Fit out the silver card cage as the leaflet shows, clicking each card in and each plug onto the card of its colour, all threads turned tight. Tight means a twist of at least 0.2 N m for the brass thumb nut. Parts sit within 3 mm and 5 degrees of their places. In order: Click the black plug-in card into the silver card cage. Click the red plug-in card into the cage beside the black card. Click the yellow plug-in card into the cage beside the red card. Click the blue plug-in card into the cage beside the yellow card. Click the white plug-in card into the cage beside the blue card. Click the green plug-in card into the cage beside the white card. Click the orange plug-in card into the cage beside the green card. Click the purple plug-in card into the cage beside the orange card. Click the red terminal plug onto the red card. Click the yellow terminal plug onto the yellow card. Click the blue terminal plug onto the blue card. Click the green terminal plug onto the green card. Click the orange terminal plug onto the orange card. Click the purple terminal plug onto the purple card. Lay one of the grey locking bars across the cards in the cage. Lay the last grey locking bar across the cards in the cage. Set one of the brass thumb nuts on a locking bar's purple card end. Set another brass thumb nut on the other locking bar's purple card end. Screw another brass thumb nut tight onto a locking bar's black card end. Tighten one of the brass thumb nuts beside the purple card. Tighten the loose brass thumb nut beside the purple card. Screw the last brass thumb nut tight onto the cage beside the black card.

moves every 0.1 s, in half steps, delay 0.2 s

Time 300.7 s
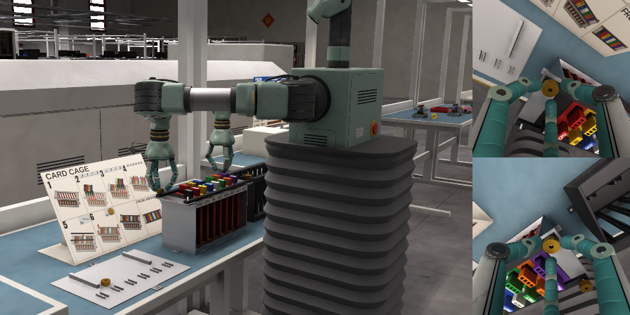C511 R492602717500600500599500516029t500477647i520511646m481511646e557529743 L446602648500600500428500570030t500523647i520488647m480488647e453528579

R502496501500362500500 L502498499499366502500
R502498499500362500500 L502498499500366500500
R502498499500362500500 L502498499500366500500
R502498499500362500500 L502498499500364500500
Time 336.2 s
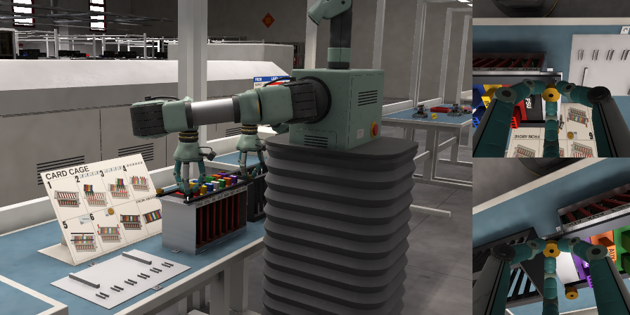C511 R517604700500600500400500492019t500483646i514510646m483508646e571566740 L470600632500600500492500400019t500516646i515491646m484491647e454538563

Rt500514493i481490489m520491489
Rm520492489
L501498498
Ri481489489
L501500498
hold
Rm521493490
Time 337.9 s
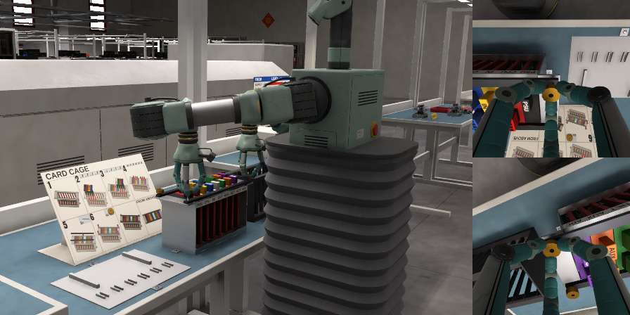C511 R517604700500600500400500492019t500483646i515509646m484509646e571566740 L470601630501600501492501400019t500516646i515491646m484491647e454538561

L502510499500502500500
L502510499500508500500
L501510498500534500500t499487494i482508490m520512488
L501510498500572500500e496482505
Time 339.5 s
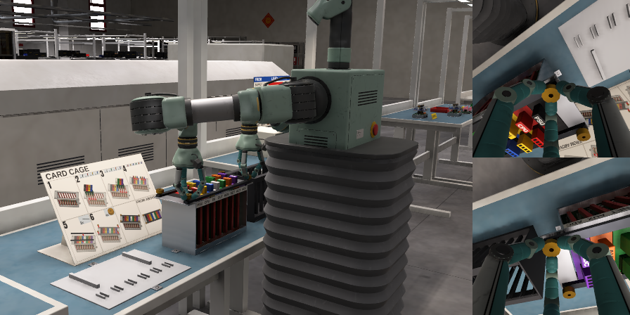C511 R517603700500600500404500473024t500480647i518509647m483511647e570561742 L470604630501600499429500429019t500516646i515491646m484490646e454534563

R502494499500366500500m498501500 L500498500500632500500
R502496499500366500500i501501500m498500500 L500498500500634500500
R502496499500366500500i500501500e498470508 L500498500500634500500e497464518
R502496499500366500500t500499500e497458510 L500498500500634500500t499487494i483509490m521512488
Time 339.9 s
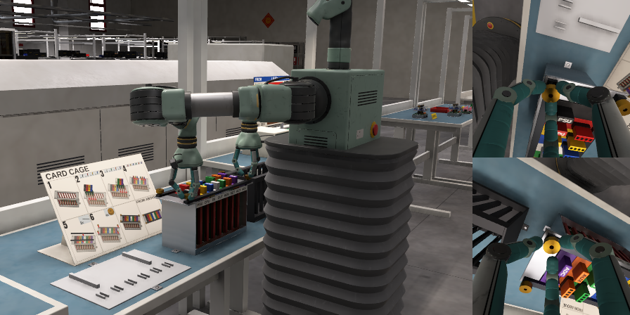C511 R517602700500600500457500410028t500478647i520510647m482512647e569550746 L470604631501600498400501504019t500516646i515492646m484490646e453529565

R502498499500366500500i500501500m499499500 L500498500500632500500
R502498499500366500500 L501498502500632500500t499487494
R502498499500366500500 L501498502500632500500t499487494
R502496499500366500500 L501498502500634500500t499487494m521511488
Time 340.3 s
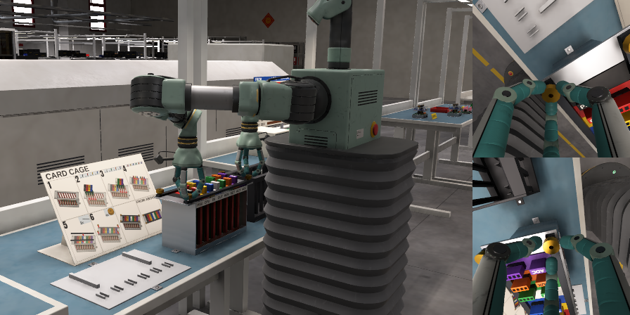C511 R517602700500600500550500413030t500477647i520511647m480511647e569542748 L469605631500600498446502584019t500516646i514491646m484491646e453522567

R502496501500364500500 L501498502500634500500t499487494
R502498501500364500500 L503498503500634500500t499487494
R500498500500364500500 L504498501500632500500t499487494e502468515
R501498498500366500500 L504498501501632498500t499487494
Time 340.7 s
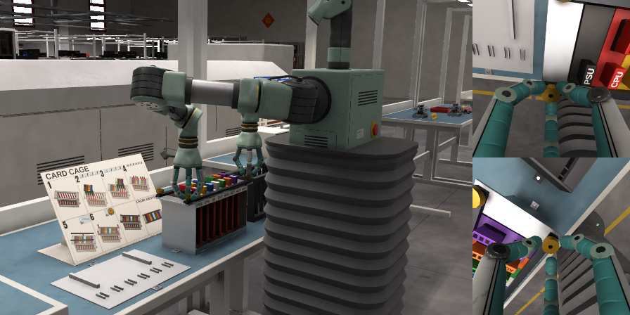C511 R517602700500600500598500482030t500477647i520511647m480511647e568534748 L470605631499600498528502596019t500516646i514491646m484490646e453517570

R501498498500366500500e490472497 L504498501501632498500t499487494
R502498499500368500500 L504498501502630501500t499487494
R502498499500370500500 L504498501502630501500t499487494
R502496501499368502500 L504498499500630500500t499487494
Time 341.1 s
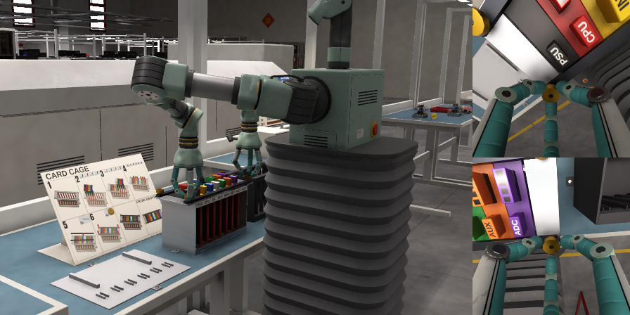C511 R517602700500600500578500562030t500477647i520511647m480511647e566528748 L470605631499600500590501544019t500516646i514491646m484491646e454511572

R502498499500366500500 L504498499500632500500t499487494
R502498501500366500500 L504498499500632500500t499487494
R502498499500366500500 L504498499500634500500t498487494e502490507
R502496501500366500500 L504498499500634500500t498487494
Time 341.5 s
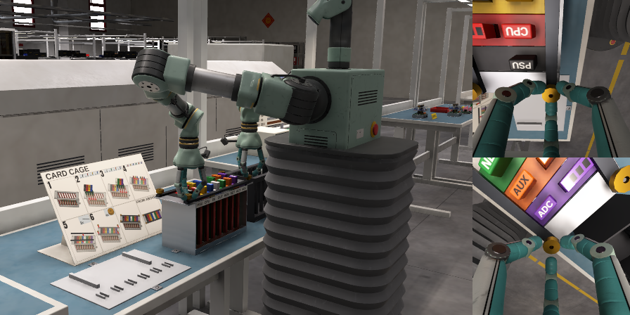C511 R517602700500600500515500599030t500477647i520511647m480511647e565522747 L470605631500600500596500473019t500516646i514491646m484491646e455507574

R504496499500364500500 L504498499500634500500t498487494
R502496499500364500500 L502498499500632500500t498487494i484509491
R504500501500364500500 L502498499500612500500t498487494
R502504501500366500500 L504498499500568500500t498487494
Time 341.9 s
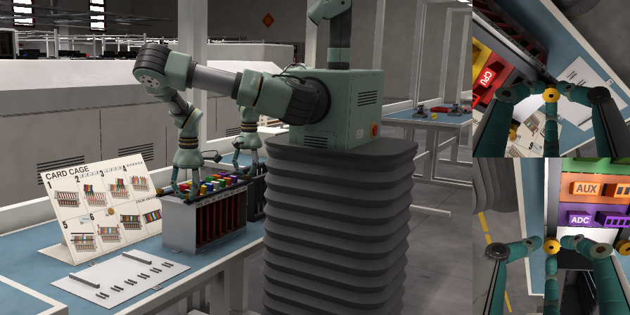C511 R517602700500600500435500576030t500477647i520511647m480511647e563515746 L470605631501600500543500410019t500516646i514491646m484491646e455504575

R502508501500366500500 Lt498487494
R502508499500366500500 Lt498487494
R504506499500386500500 Lt498487493
R504502499500432500500 Lt498487493
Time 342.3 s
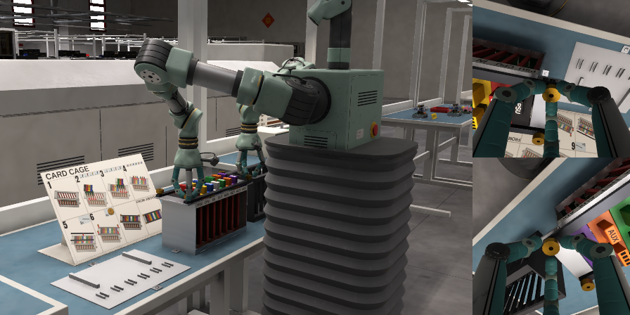C511 R517603700500600500401500490030t500477647i520511647m480511647e561511744 L470605631501600500514500401019t500517646i514492646m484491646e456503576

R502500501500472500500 Lt498487493
Lt498487494m522510488
Lt498487494
Lt498487494
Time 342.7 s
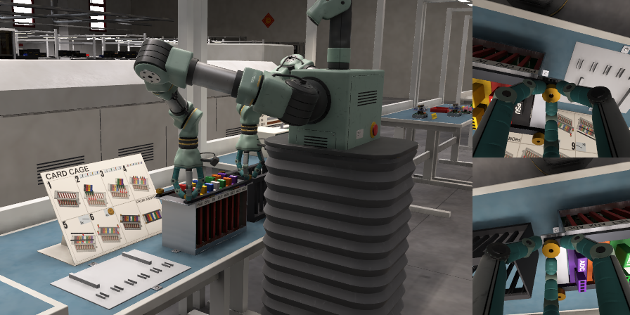C511 R517604700500600500405500469030t500477647i520511647m480511647e560509743 L470605631501600500514500401019t500517646i514492646m484491646e456503576

R504496499500502500500t500505500i495498500m505497500 L502496501500498500500t499493497i491505496m513506494
R504496499500506500500 L501492502500496500500t500499500i499500500m501501500
R504496499500510500500t500505500i495497500m505497500 L501488502498472501500t500501500i501499500m499500500e497508497
R502498499500514500500t500505500i495497500m501500500 L501482502498428501500t500502500i502499500m498499500e494522486
R502498499500536500500t500503499i496498498m505497498 L502480501499388502500t500503499i502498499m497498499e491536473
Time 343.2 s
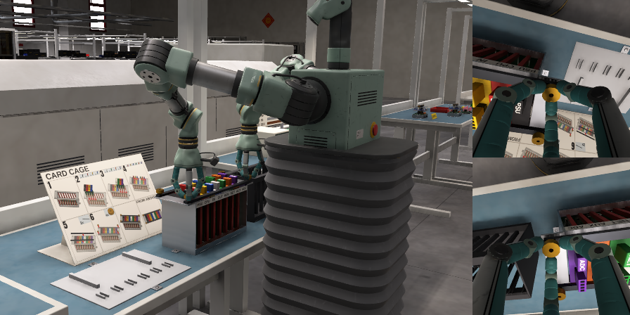C511 R517604700500600500404500472023t500481647i517510647m483510647e560509743 L470604631501600500516500401021t500518647i515491647m483490647e456503576

R502498499500576500500t500508496i489494494m512492494 L501486498500368500500e490548468
R502498499499610502500t500511494i485492491m516490491 L501494496500362500500i502499500m499499500e491546473
R502498499499628502500 L501498498500362500500t500501500i502499500
R502498499500632500500m514491492 L502498499500362500500t500501500
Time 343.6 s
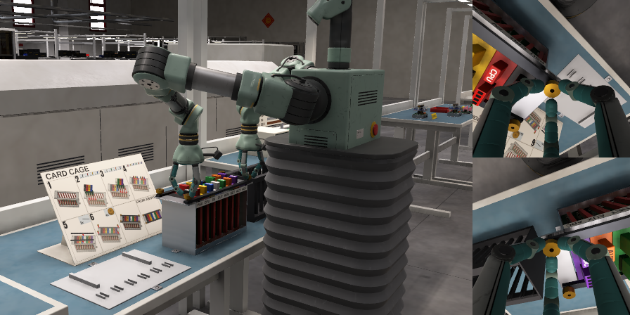C511 R517604700500600500400500503020t500482647i516509647m484510647e561512744 L470602631500600499575499434027t500521646i517490646m480489646e454510571

R502498499500632500500t500511495m515491492 L502498499500362500500
R502498499500632500500t500512494i483491490m517490490 L502498499499362502500t500501500
R502498499500632500500t500514493i481490489m518489489 L502498499499362502500i501499501
R502498499500632500500t500512494i483491490m516490490 L502498499500364500500
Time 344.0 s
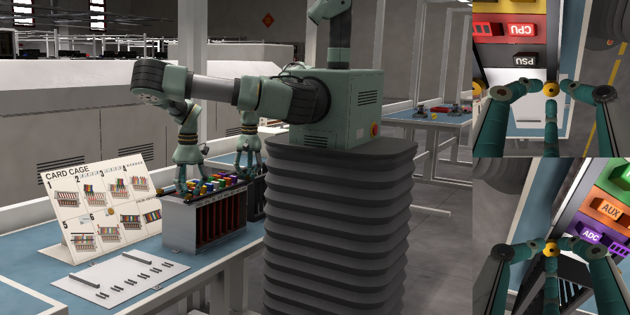C511 R517604700500600500444500583019t500483646i516509647m485509647e563518746 L470602631501600499596500527029t500522646i519489646m480489647e454516568

R502498499500632500500t500513493i481491489m518489489 L502498499500364500500
R502496499500632500500t500514493i480490488m519489489 L502498499500362500500
R502496499500632500500 L502498499499362502500
R502496501500632500500 L502498499499362502500
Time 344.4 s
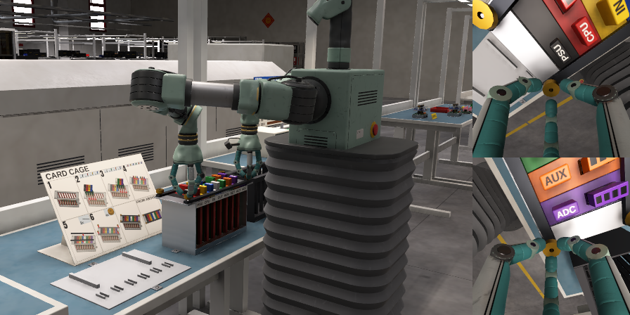C511 R517604700500600500524500597019t500483646i516509646m485509646e565524747 L470602631501600499541500591030t500523646i520488647m480489647e453522566

R502498501500632500500 L502498499499362502500
R502498499500632500500 L502498499500362500500e501530496
R502496499500634500500 L504498501500362500500
R504496499500632500500 L502496501500364500500e501522502
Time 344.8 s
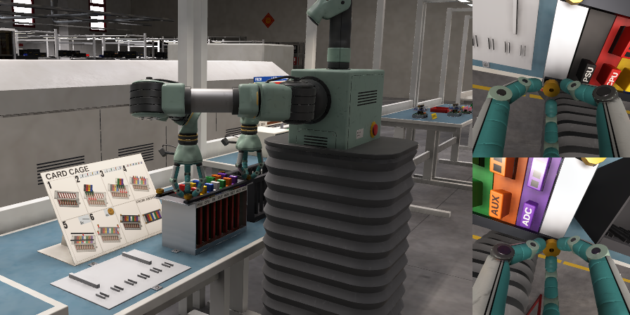C511 R517604700500600500583500555019t500483646i515508646m485508646e567531748 L470602631500600499465501594030t500523646i520488647m480489647e453528564

R504498499500630500500 L504496499499366502500
R504498499500628500500 L502498499499368502500
R504496499500628500500 L502498499499366502500
R504498499500630500500 L502498499500364500500
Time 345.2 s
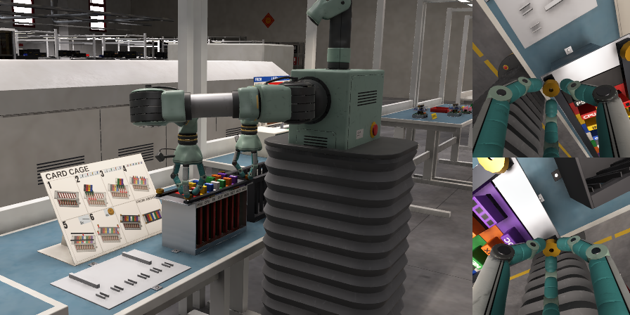C511 R517604700500600500594500465019t500483646i515508646m485508646e568539748 L470602631500600499403500524030t500523646i520488647m480489647e454533563

R504498499500632500500 L502498499500362500500
R504498499500632500500 L504498499500362500500e504532499
R502498499500632500500 L502502499499362502500
R502498499500632500500 L502506501499364502500
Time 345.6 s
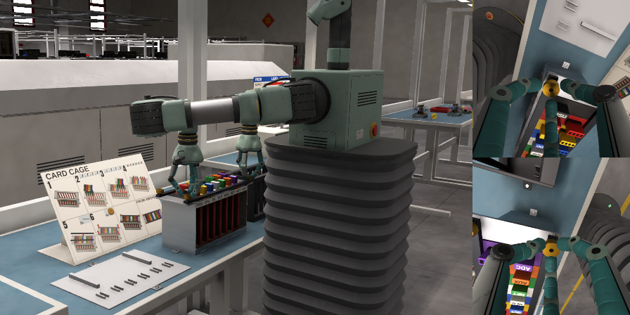C511 R517604700499600500547500412019t500483646i515508646m485508646e569546747 L470602631501600500413500450030t500523646i520488647m480489647e454539562

R502498499500632500500 L502508501499364502500
R502498499500632500500 L502508499500380500500
R502498499500632500500 L502504499500424500500
R502498499500632500500t500513494i482491490m518491490
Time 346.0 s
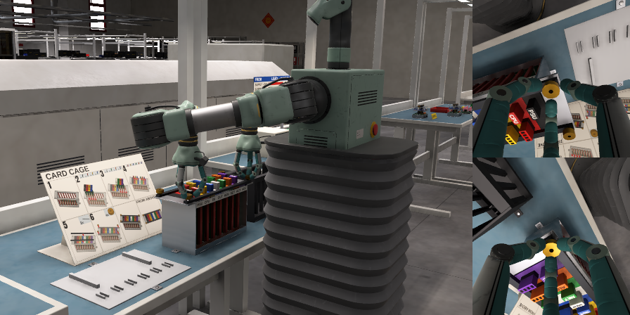C511 R517604700500600500465500406019t500483646i515509646m485508647e570554745 L470603631500600499482499402030t500523646i520488647m480489647e456547562

R502498499500632500500t500510495i485493492m515493492
R502498499500614500500t500512494i483492491m517492491
R502498499500570500500t500510495i485493492m515493492
R502496499500530500500t500510496i485493493m514493493
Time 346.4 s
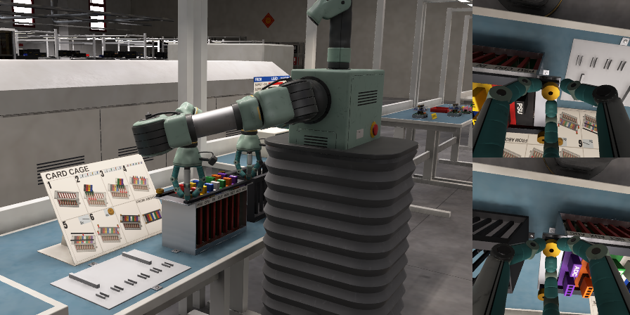C511 R517604700500600500404500472019t500483646i515509646m485509647e570561743 L470604631500600499505499400030t500523646i520488647m480489647e456548562

hold
hold
hold
hold
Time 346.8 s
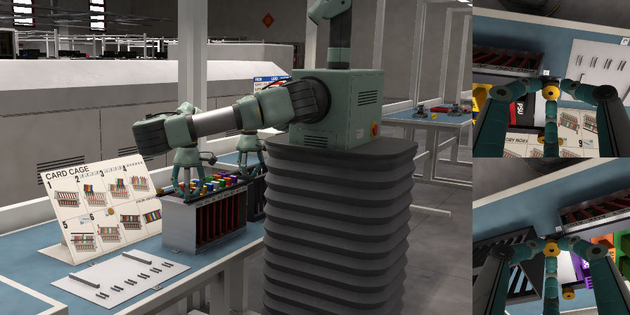C511 R517604700500600500401500485019t500483646i516509647m485509647e570562742 L470604631500600499504499400030t500523646i520488647m480489647e456548562

hold
R503498497
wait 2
R501498496499496502500t500506498i491496496m509495496 L504496499502502501500t500496501i495503500m504502500
R501496496500486500500t500501499i498499499m502499499 L504496499502506501500
R503490497500448500500t500499500i501501500m499501500 L504496499502512501500t500495500i495503500m504503500
R501484496500404500500t500498500i503501500m499502500 L502498499500524500500t500499500i495503500m501500500
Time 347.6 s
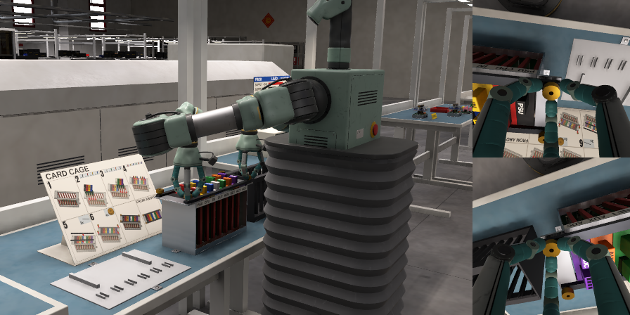C511 R517604700500600500402500482020t500482647i516509647m484509647e570562742 L470604631500600500503500400025t500520647i517490647m482490647e456548562

R502484499500376500500t500497500i504501500m498502500e493442519 L501498498500562500500i495503499
R502490499500368500500t500497500e495442519 L500498500500600500500t500495498i495503497m506503497
R502494501500368500500i502501500m498501500 L502498501500626500500t500489495i489507493m514507493
R502496501500366500500t500498500i501501500m499501499 L502498499499634502500t500487494i486511491m517509491
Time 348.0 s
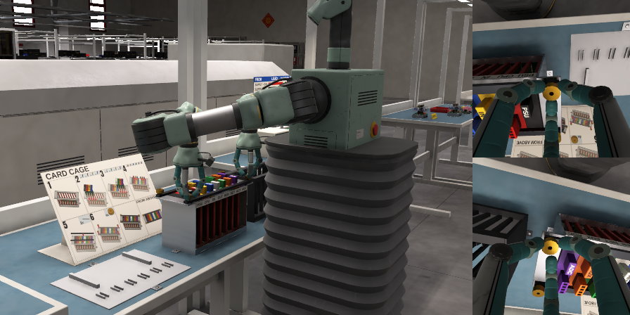C511 R517602700500600500444500417028t500479647i519511647m481511647e569553745 L470604631501600500459500409021t500519647i514490647m483491647e455545562

R502496501500366500500 L502496499499636502500t500486493i485512490m517509491
R502498499500366500500 L502496499500634500500t500485493i484513489m518510490
R502498499500366500500 L502496501500634500500t500484493i483514489m518511490
R502498499500366500500 L502496501500634500500i484514489
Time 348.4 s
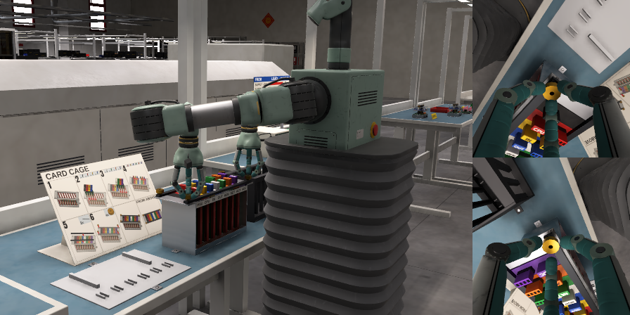C511 R517602700500600500526500404030t500477647i520511647m480512646e569544747 L470604631500600500404500471019t500518646i513490646m485491646e454539563

R502498499500366500500 L502496501502636501500m518510490
R502498501500368500500 L502496501500636500500
R502498501500368500500 L502496501500636500500
R502496501500366500500 L502496501500636500500
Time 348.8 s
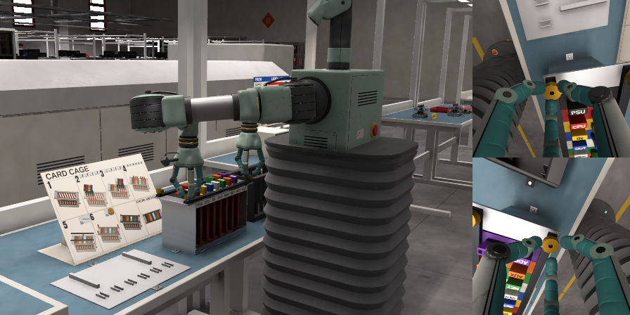C511 R517602700500600500590500456030t500477647i520511647m480512646e568537748 L470604631500600500416500554019t500518647i513491646m485491646e454533563

R502496501500366500500 L502496501500636500500t500486493i485513490m515510491
R502496499500366500500 L504496501500634500500t500484492i484515489m517511490
R504498499500368500500e494476498 L504496501500632500500
R504498499500370500500 L503496503500632500500
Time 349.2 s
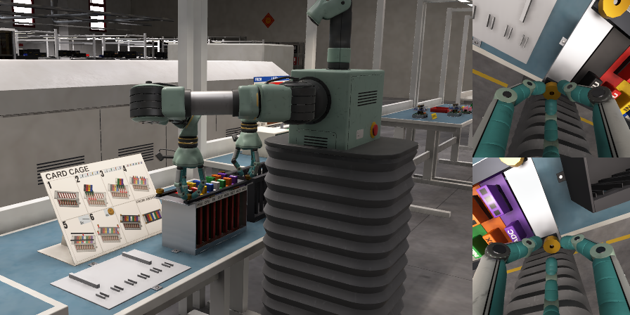C511 R517602700500600500596500529030t500477647i520511647m480512646e566529748 L470604631500600500476500597019t500518647i514491646m485491646e453527565

R504498501500370500500 L504496501500632500500
R502498501500368500500 L504496501502634501500
R502498501500368500500 L504496501502634501500
R502498501500366500500 L506496502500636500500e501464519
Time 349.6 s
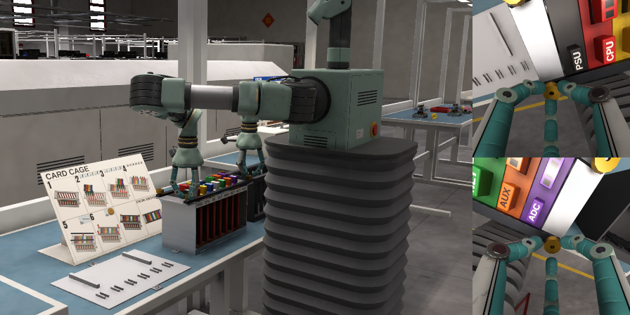C511 R517602700500600500532500595030t500477647i520511647m480512646e565524747 L470604631500600500565500576019t500518646i514491646m485491646e453521567

R504498499500366500500 L506496502499636502500
R504498499500366500500 L506496502499636502500
R504498501500366500500 L506496502500634500500
R504498501500366500500 L506496502500634500500
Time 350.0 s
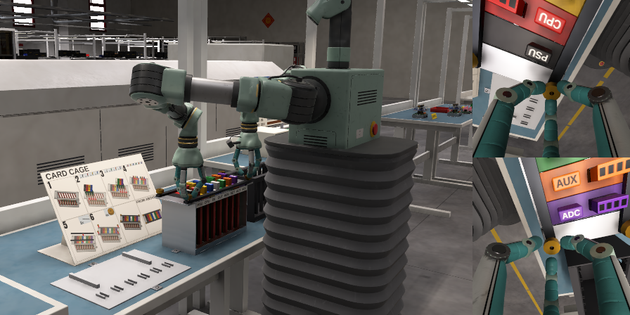C511 R517602700500600500450500586030t500477647i520511647m480512646e563518746 L470604631500600500600500500019t500518646i514491646m485491646e453515569

R504500501500366500500 L504496499500636500500i484516488
R502504499500366500500 L504496499500636500500
R502506499500366500500 L504496499499636502500
R502508499500372500500 L504496499499630502500
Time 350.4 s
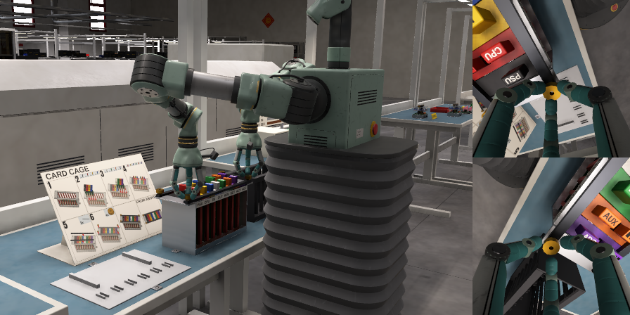C511 R517603700500600500404500529030t500477647i520511647m480512646e562512745 L470604631500600500573500431019t500518647i514491646m485491646e454510571

R502504499500410500500 L504496499500592500500
R502502499500454500500 L504496499500546500500t500486493i487515490m515510491
Lt500489495i490513493m511508494
hold
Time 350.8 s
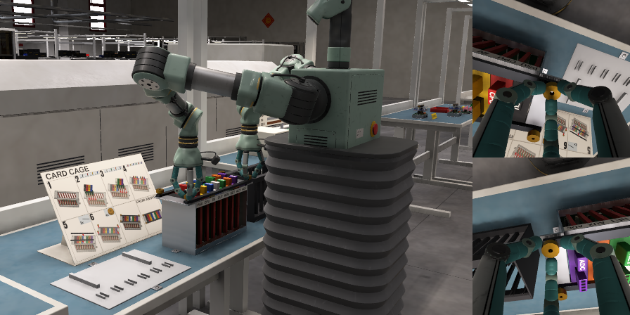C511 R517604700500600500405500469030t500477647i520511647m480512646e560509743 L470604631500600500519500402019t500518647i514491646m485491646e455507574

Lt500486494i488514491m513509493
Lt500485493i486515490m515510491
Lt500483492i485516488m517511490
R504496499500502500500t500505500i495497500m504498500 L504496499500498500500t500491496i491509494m510506495
R504496499500504500500 L504496499500496500500t500499500i499501500m501501500
R504496499500510500500t500505500m504497500 L502494499500472500500t500501500i501499500m499499500
R504496499500516500500t500501500i495497500m499500500 L502486499500428500500t500503500i503499500m498499500
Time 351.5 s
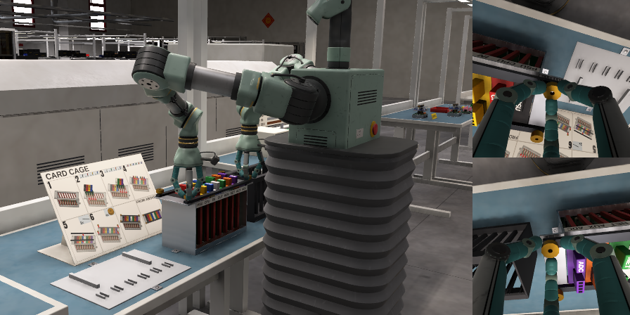C511 R517604700500600500405500469024t500480647i517510647m482511647e560509743 L470604631500600500519500402020t500519647i514491647m484491647e455507574

R502498499500538500500t500501499i499499499m501499499 L502484499500388500500t500503499i503498499m497499499
R502498499500576500500t500507497i492496496m508494496 L502486499500366500500t500503499
R502498501500610500500t500511495i487493492m515490493 L502494499500362500500t500501500i503498500m498499500e496522491
R502498501500626500500t500511495i486493492m515490492 L502498501500360500500i503499500
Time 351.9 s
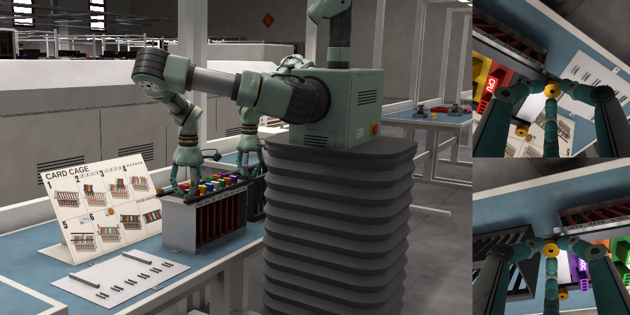C511 R517604700500600500401500484023t500481647i515508647m482511647e560511744 L470602631500600500563500422026t500522647i517490646m482490646e454509571

R502498501500632500500i486495493 L502498501501362498500
R502498501500632500500i485496493m512490493 L502496501500362500500
R504498501500634500500t500510496i484496493m513489493 L502496499500362500500
R504496499502634501500t500512495i482496491m514488492 L502498499500360500500
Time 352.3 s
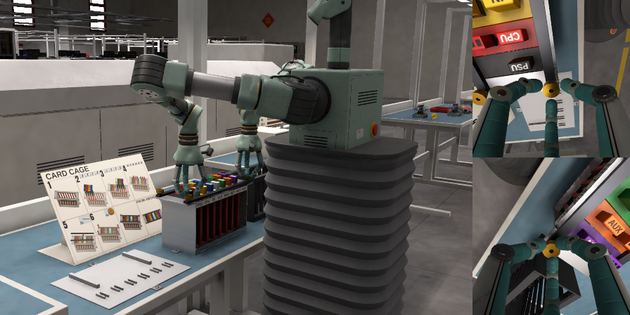C511 R517604700500600500426500568019t500483646i515506646m484511646e562516746 L470602631500600500599500510030t500523647i520488646m480489646e454514569

R504498499502634501500t500513494i480495490m516487490 L502498499500360500500
R504498499500632500500t500514493i479494489m517486489 L502498499500360500500
R506498500500632500500i479494489 L504496499500362500500
R506498500500632500500 L504496499500362500500e499526496
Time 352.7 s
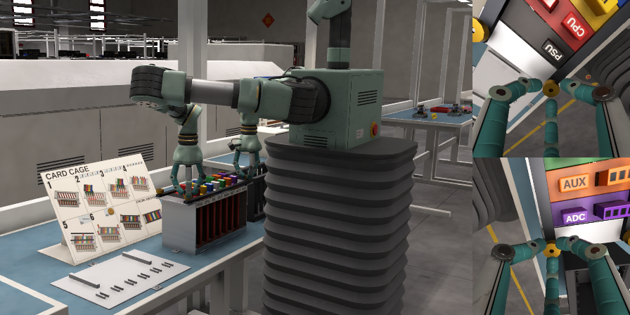C511 R517604700500600500502500600018t500484646i515506646m485511646e564523747 L470602631501600500554500584030t500523647i520488646m480489646e453520566

R506498500500634500500 L504498499500362500500
R507498498500634500500i478495488 L502498499500362500500
R507498498500632500500 L502498499500360500500
R507498498500632500500 L502496499500360500500
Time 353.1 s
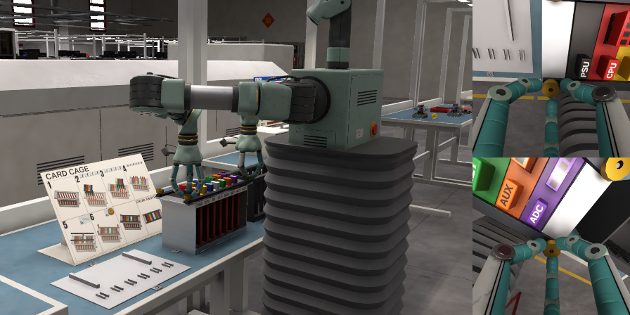C511 R516604700500600500569500572018t500484646i515506646m485511646e566529748 L470602631501600500481500598030t500523647i520488646m480489646e453525565

R507498496500632500500i478496489 L504498499500360500500
R507498496500632500500 L504498499500362500500
R505498495500632500500 L502498499500362500500
R505498495500632500500 L502498499500362500500
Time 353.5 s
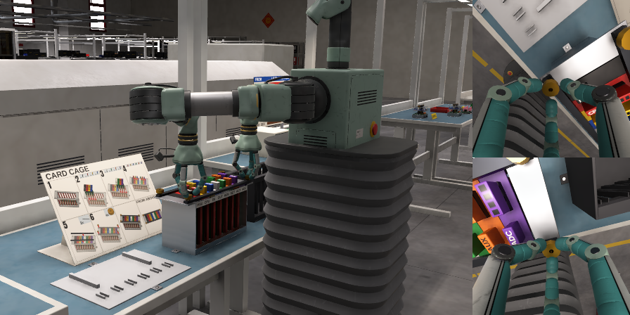C511 R517604701500600500599500485018t500484646i515507646m484510646e568536748 L470602631500600500407500537030t500523647i520488646m480489646e454532563

R504498493500632500500 L502498499500362500500
R504498495500632500500i478497489m517486489 L502498499500362500500e503530503
R502498494500632500500 L502500499500362500500
R502498494500632500500 L501502498500360500500
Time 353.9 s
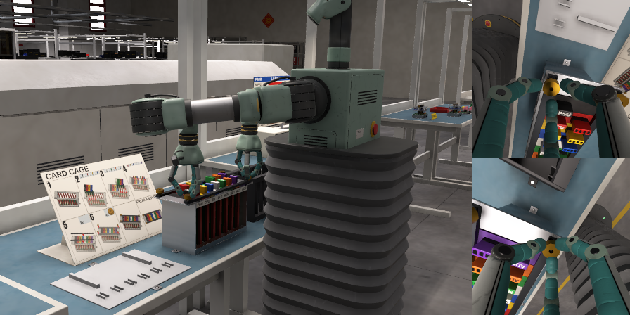C511 R517604701500600500563500422018t500483646i514507646m484510646e569544747 L470602631500600500408500461030t500523647i520488646m480489646e454538562

R502498494500632500500 L501506498500360500500
R499498496499632502500 L501508498500362500500
R499498496499632502500 L502508499500384500500
R499498498500632500500 L502504499500430500500
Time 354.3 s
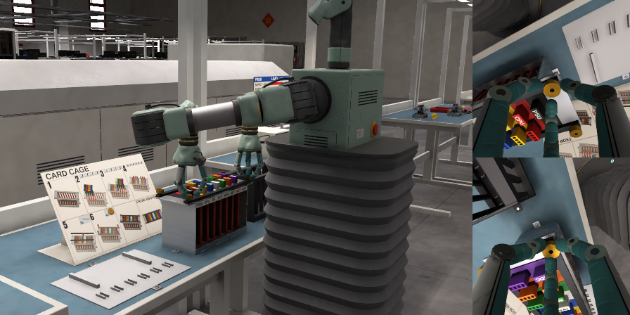C511 R518604700500600500473500404018t500484646i513508646m482509646e570552746 L470603631500600500483500401030t500523647i520488646m480489646e456546562

R499498498500632500500
R498498499502634501500
R498498499502612501500t500513494i480495490m519488489
R500498500501568502500
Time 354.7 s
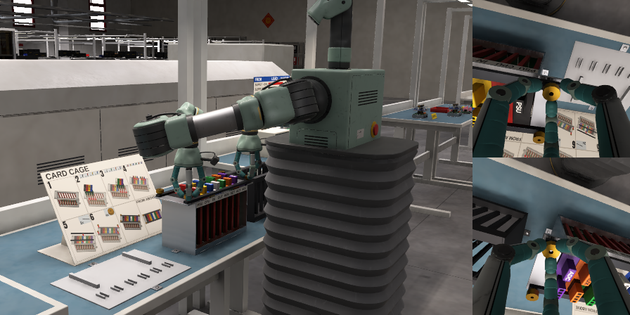C511 R517604700501600500410501456018t500484646i513508646m482509646e570560743 L470604631500600500514500401030t500523647i520488646m480489646e456549562

R499498502499526502500
hold
hold
R499498502500496500500t500510495i485495492m516490491 L502496501500502500500t500496499i498501500m503501500
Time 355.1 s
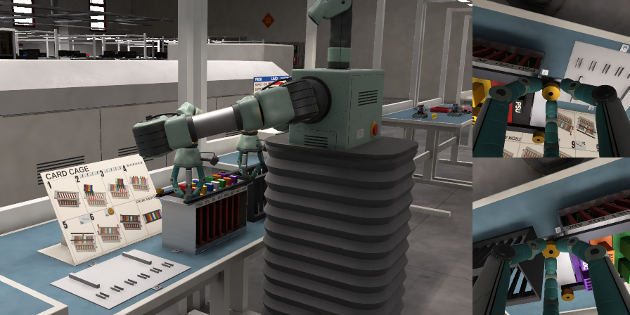C511 R517604700500600500401500485018t500484646i513508646m483510646e570563742 L470604631500600500513500401030t500523647i520488646m480489646e456549562

R499496502502486501500t500504498i493498497m506496497 L502496501500506500500t500494499i497502500m504502500
R499490502502446501500t500499500i501500500m499500500 L502496501500512500500t500495500m504502500
R499484502500402500500t500498500i501501500m498501500 L502498501500524500500t500496500i497502500m504503500
R502484501500374500500t500497500i502502500m498502500e494440521 L502498501500562500500t500501500i496502500m500500499
